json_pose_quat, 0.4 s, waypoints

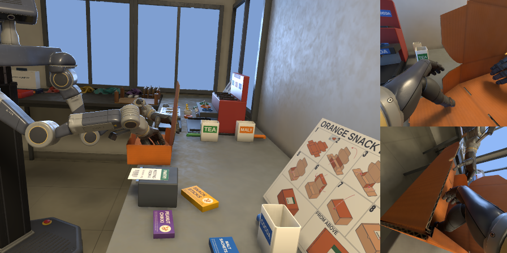R 608 169 798, 43 27 -86, -46 89 4, 68, tips 14 5 124, 21 88 125, 4 89 125, -13 89 122, -27 91 109. L 541 393 823, 49 -51 -71, -87 -36 -34, 88, tips 14 5 124, 21 -98 126, 4 -98 126, -12 -99 122, -28 -99 105. Base. Camera 1125 -782 1204, -35 90 -25, 92 38 6
{"right": {"position": [0.608, 0.169, 0.798], "rotation": [0.249, -0.222, 0.939, 0.083], "gripper": 0.068, "thumb": [0.014, 0.005, 0.124], "index": [0.021, 0.088, 0.125], "middle": [0.004, 0.089, 0.125], "ring": [-0.013, 0.089, 0.122], "little": [-0.027, 0.091, 0.109]}, "left": {"position": [0.541, 0.393, 0.823], "rotation": [0.057, 0.733, -0.563, 0.378], "gripper": 0.088, "thumb": [0.014, 0.005, 0.124], "index": [0.021, -0.098, 0.126], "middle": [0.004, -0.098, 0.126], "ring": [-0.012, -0.099, 0.122], "little": [-0.028, -0.099, 0.105]}, "base": [0.000, 0.000, 0.000]}

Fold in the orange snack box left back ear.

{"right": {"position": [0.608, 0.167, 0.790], "rotation": [0.251, -0.223, 0.938, 0.082], "gripper": 0.070, "thumb": [0.021, 0.003, 0.124], "index": [0.022, 0.088, 0.125], "middle": [0.004, 0.088, 0.125]}, "left": {"position": [0.521, 0.390, 0.817], "rotation": [0.026, 0.797, -0.565, 0.214], "gripper": 0.089, "thumb": [0.014, 0.006, 0.124], "middle": [0.004, -0.098, 0.125], "ring": [-0.012, -0.099, 0.121], "little": [-0.027, -0.099, 0.105]}}
